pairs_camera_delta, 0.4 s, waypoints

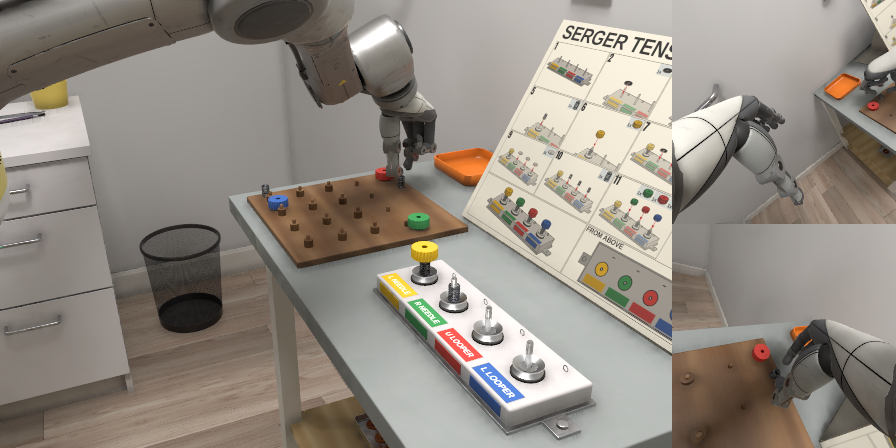R 106 -83 1060, 4 91 41, 50 -37 78, 11, tips 17 31 122, 18 71 124, 7 47 80, -11 44 71. L -91 -388 1198, 4 91 41, -97 13 -20, 104, tips 9 10 133, 25 -112 135, 6 -113 135, -11 -113 131. Base. Camera 1222, -4 -91 -41

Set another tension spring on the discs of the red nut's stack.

R: position x=-1 y=+17 z=+8 rotation rx=+0.0 ry=+0.2 rz=+0.7 grip=-1 thumb thumb_x=+0 thumb_y=+0 thumb_z=+0 index index_x=+0 index_y=+0 index_z=+0 middle middle_x=+0 middle_y=+0 middle_z=+0 ring ring_x=+0 ring_y=+0 ring_z=+0 | L: position x=+0 y=+0 z=+0 rotation rx=+0.1 ry=+0.0 rz=+0.0 | base forward=+0 left=+0 turn_left=+0.0
